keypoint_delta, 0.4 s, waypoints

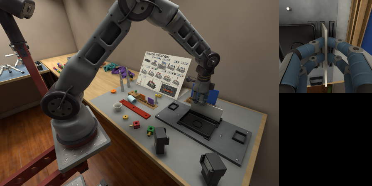R 310 426 577, 9 99 9, 70 -13 71, 0, tips 18 -7 145, 18 8 145, -18 7 145, -18 -7 145. Base. Camera 1291, -3 52 86, 100 6 0

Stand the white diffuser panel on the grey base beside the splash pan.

R500508499t500528482i500460469m500459467r500539470 B500500500
